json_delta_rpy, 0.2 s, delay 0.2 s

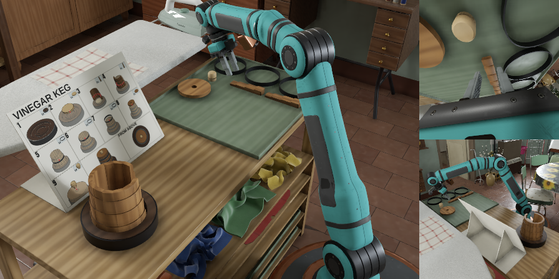R 749 -341 65, -46 -2 -89, 6 -100 0, 35. Camera -172 965 938, 49 -63 -60, -79 -62 0

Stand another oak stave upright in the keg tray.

{}
